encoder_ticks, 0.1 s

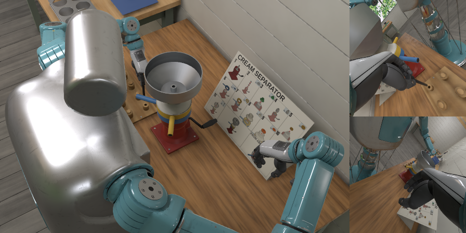R joints 62 50 -43 97 106 -97 -60, 421 -239 380, 0 -1 -100, -24 97 -1, 30, tips 15 24 124, 21 69 125, 5 70 125. L joints 12 65 -21 87 105 -78 -94, 344 403 177, 0 -2 -100, 2 100 -1, 15, tips 15 -30 124, 21 -60 125, 4 -61 126. Torso joints 399. Base. Camera -66 -584 1333, 30 53 -80, 86 -50 -1
2748,2621,1564,3152,3249,949,1360,30,15,24,124,21,69,125,5,70,125,2185,2792,1812,3037,3237,1162,979,15,15,-30,124,21,-60,125,4,-61,126,399,0,0,2048

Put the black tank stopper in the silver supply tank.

2748,2621,1564,3152,3249,949,1360,30,15,24,124,21,70,125,5,70,125,2182,2837,1842,3086,3273,1144,1019,1,15,-34,124,21,-58,124,5,-59,125,399,0,0,2048
